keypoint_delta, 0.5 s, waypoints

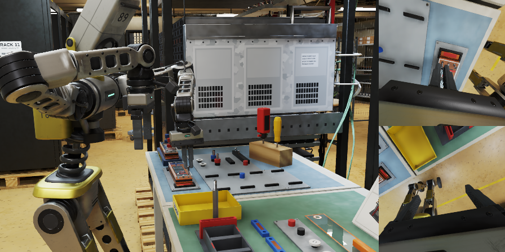R -121 194 919, 0 100 0, -6 0 -100, 110. L -11 355 1241, 5 100 0, -98 5 -19, 8. Base. Camera 424, 0 17 98, 100 2 0

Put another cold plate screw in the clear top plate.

R500500500 L500518500507499502492500499
